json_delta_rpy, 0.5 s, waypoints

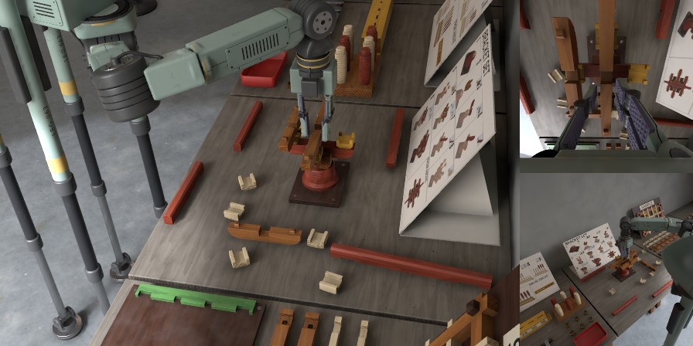R 681 80 169, 0 0 -100, 95 30 0, 30. Base. Camera 1242 -910 939, -46 64 -61, 84 53 -8

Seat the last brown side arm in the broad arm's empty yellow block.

{"arm": {"position": {"x": -8.1, "y": -31.7, "z": 26.2}, "rotation": {"roll": 0.0, "pitch": -0.1, "yaw": -15.1}}}
